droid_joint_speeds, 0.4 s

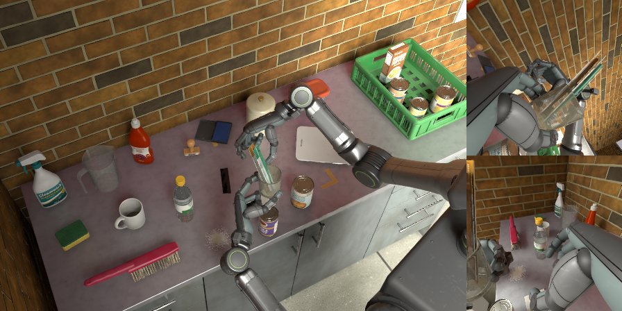R joints 46 11 83 59 -93 3, 700 -48 244, -33 49 -81, 78 63 6, 40, tips 18 14 145, 18 93 138, 7 52 89, -12 48 79, -25 47 71. L joints 13 -2 101 88 -57 29, 588 3 260, -17 -95 26, -98 18 0, 61, tips 17 -20 148, 28 -106 151, 8 -92 150, -12 -51 67, -26 -50 60. Torso joints 892. Camera 52 666 1492, 45 -43 -79, -70 -72 -1

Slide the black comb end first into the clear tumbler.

[0.12, -0.23, -0.54, -0.66, 0.31, -0.89, 0.74, 0.003, 0.017, -0.026, 0.002, -0.004, -0.008, 0.000, 0.000, 0.000, 0.000, 0.000, 0.000, 0.000, 0.000, 0.000, 0.00, 0.00, 0.00, 0.00, 0.00, 0.00, 0.60, 0.004, 0.001, 0.000, 0.000, 0.000, 0.000, 0.000, 0.000, 0.000, 0.000, 0.000, 0.000, 0.000, 0.000, 0.000, 0.000]
